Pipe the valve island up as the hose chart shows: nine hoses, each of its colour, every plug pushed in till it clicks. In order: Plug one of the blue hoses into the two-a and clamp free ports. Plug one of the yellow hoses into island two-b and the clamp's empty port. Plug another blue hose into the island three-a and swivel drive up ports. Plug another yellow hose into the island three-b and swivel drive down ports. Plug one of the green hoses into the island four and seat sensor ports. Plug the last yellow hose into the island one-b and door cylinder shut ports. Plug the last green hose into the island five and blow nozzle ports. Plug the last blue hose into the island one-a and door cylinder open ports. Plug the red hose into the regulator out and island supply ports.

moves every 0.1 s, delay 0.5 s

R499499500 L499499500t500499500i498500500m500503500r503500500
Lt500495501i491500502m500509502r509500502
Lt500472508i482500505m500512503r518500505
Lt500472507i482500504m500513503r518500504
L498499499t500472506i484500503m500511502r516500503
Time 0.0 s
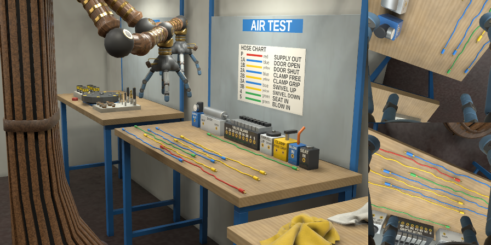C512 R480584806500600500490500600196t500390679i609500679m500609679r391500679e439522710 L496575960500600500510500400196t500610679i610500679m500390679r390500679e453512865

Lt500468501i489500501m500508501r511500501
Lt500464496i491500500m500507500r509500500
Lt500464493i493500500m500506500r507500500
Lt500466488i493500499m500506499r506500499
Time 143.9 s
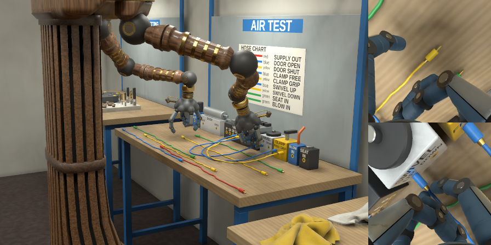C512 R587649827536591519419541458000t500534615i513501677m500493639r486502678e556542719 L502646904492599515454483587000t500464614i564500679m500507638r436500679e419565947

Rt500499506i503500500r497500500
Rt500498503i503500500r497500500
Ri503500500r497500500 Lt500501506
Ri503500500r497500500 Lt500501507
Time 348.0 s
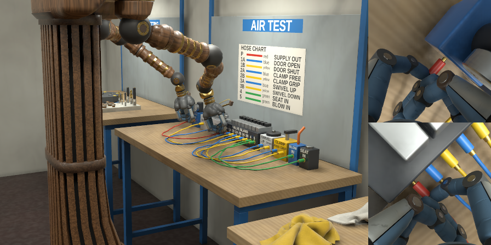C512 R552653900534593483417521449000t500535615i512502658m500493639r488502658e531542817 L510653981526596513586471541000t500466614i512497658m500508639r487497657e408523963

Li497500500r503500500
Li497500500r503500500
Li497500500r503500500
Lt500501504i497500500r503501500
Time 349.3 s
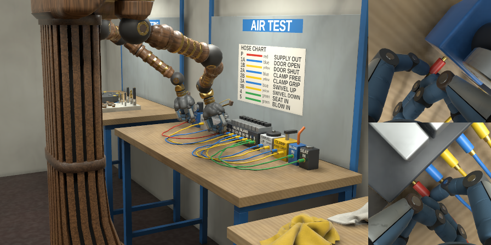C512 R552653900534593483417521449000t500535615i514502659m500493639r486502659e530542817 L510653981526596513586471541000t500465615i513500664m500507640r486500663e408522963

Ri497500500r503500500
Rt500499504i497500500
Ri497500500r503501500
Rt500500505r503501500
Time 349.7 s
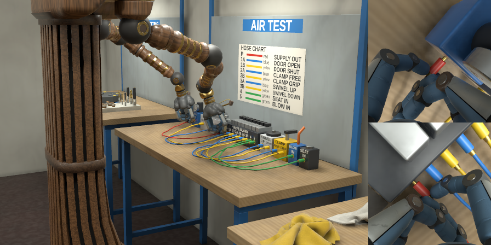C512 R552653900534593483417522449000t500535615i514500661m500494640r484500662e530542817 L510653981526596513586471541000t500465615i513500665m500506640r487500664e408522963

Rt500500506i497501500m500496494
Rt500500507r503500500
Ri493500500m500492489r507499500 Lt500501505i497500502m500508489r505500501
R499499498500499499500r507498500 L500499498500500499500i493500500r507500500
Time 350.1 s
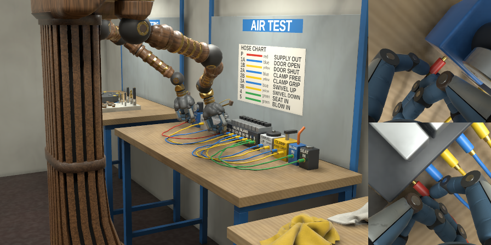C512 R552653900534593483417522449000t500534614i513500663m500493639r485500663e530542817 L510653981526596513586471541000t500465615i513500665m500506640r487500664e408522963

R498498498501499498500t500499506i493499500m500492489r507497500 L499498498501499497500r507500500
R498498498502499496500t500499505i493498500r508497500 L498497498502499496500t500501507i492500500r508500500
R498497498503498495500r507498500 L497497497503499495500
R498497498503498495500i492499500r505499501 L497496497503499494500i494501501r505500501
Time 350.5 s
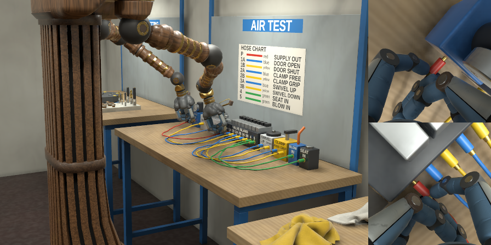C512 R552653900534593483417522449000t500535615i513501664m500493639r486501664e530542817 L510653981526596513586471541000t500465615i513500665m500506640r487500664e408522963

R498496497503498495500 L497496496503500494500
R497496498503498495500 L496496496503500494500
R497496498503498495500 L497495496503499495500t500501505i513500507m500508489r488499507
R497496498502499496500 L497495497502499496500i516500508r484498508
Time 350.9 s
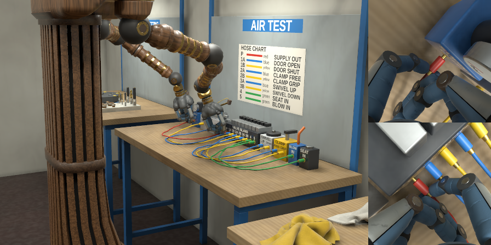C512 R551652900538591486419526448000t500535615i512499669m500493639r488499669e531541816 L510652981530594515584466542000t500465615i513499670m500507639r488500668e405522963

R497497498501499497500 L498496497502500496500i516499507r484498508
R498498499501499498500i515503507m500492488r484504507 Lt500500506i506500503r493500504
Ri516505508r484506507 Li498500500r501501501
Ri516505508r484506507 Lt500500507i495500498r504501499
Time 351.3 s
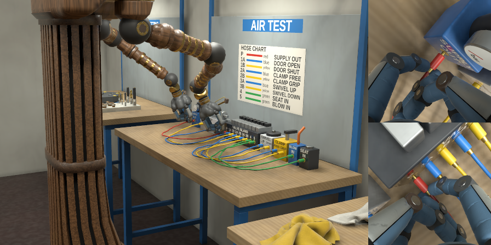C512 R550650900546589491423535447000t500535615i510499672m500492639r487499673e534539815 L509650980538590519581457541000t500465615i513500673m500507639r488501671e398525963

Ri505500504r497500503 Li495500498r504500499
Rt500500506i498498501r504497500 Lr503500499
Rt500500507i495496500r506497499 L499498499
Ri493494499r505498498 Lt500501505
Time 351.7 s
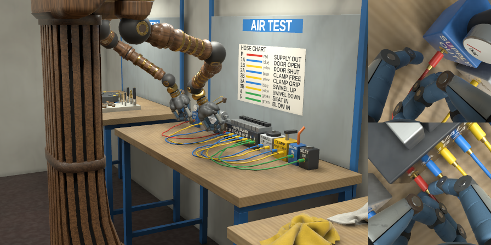C512 R550649900549587493425539446000t500534615i515500675m500493640r481500676e534539814 L508649980542588521579453540000t500465615i528500681m500508639r473499680e393527963

R499499499i496498499
Ri500501499
R498499500t500499505m500492489
Ri502502500 Lt500500507
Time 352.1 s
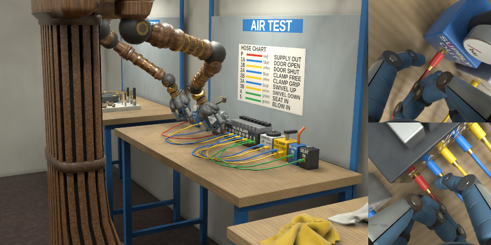C512 R550649900549587493425539446000t500535615i522501680m500492639r474501680e534538814 L508649980542588521579453540000t500465615i523500679m500507640r477500679e393527963

Lm500508489
hold
Rt500500506
Rt500500507m500492488 Li493500500r507500500
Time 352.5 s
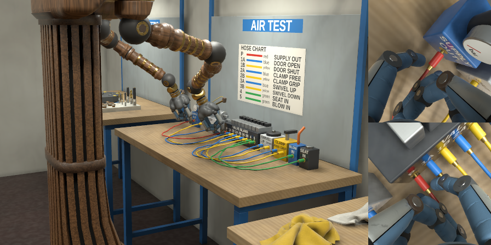C512 R550649900549587493425539446000t500535615i518499679m500493640r477500679e534538814 L508649980542588521579453540000t500466615i523500679m500508639r477500679e393527963

Lt500501505i492500499m500508488
Li491500498r509500498
Li489500496r511500496
Rt500499505m500492488 Li489500495r512500495
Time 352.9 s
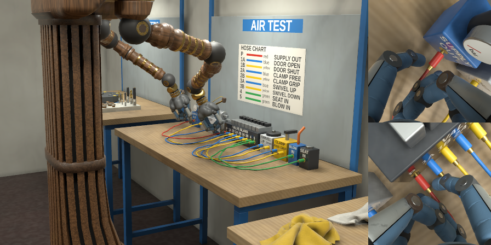C512 R549649901549587493425539446000t500534615i519500679m500492639r477500679e534539815 L508649980542588521579453540000t500465615i523500679m500508639r477500679e393527963

Lt500500506i489500495r511500495
Lt500500507i488500495r512500494
hold
Rt500500506
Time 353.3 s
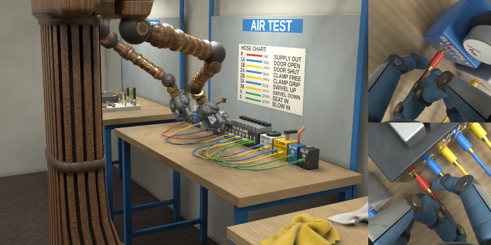C512 R549649901549587493425539446000t500535615i519500679m500493640r477500679e534539815 L508649980542588521579453540000t500466615i514500678m500508639r485500678e393527963

Rt500500507 Lr513501493
Lt500501506
Lt500501505
hold
Rt500499505i493500499r507500499
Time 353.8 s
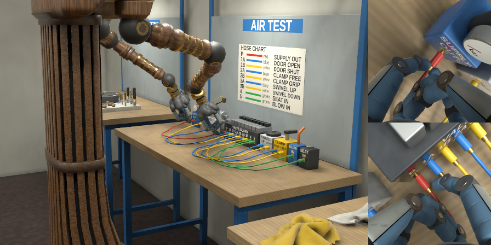C512 R549649901549587493425539446000t500534615i519500679m500492639r477500679e534539815 L508649980542588521579453540000t500465615i511500678m500508639r488500678e393527963

Ri491500498m500492489r507500500
Ri490500497r508500499
Rt500500506i489500495r509500498
Ri488500494m500492488r511500496
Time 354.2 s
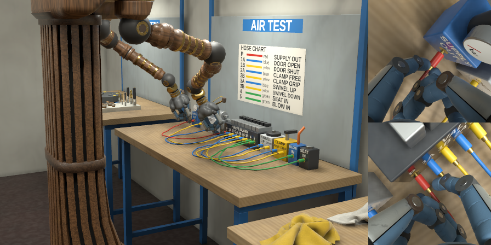C512 R549649901549587493425539446000t500535615i519500679m500493640r477500679e534539815 L508649980542588521579453540000t500466615i512500679m500508639r489500678e393527963

Rt500500507r511500495
Rr512500494
Ri489500494
hold
